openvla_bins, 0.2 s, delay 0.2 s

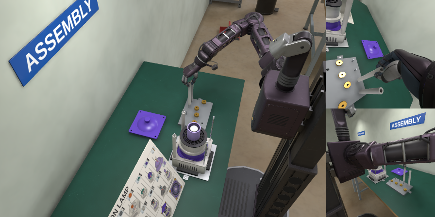R 135 -124 1358, 3 67 75, -95 25 -19, 8, tips 13 30 104, 20 51 105, 5 51 105, -8 34 49, -18 33 45. Base. Camera 1124, -3 -67 -74

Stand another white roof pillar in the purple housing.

128 128 128 128 128 128 0 128 128 128 128 128 128 128 128 128 128 128 128 128 129 128 128 128 128
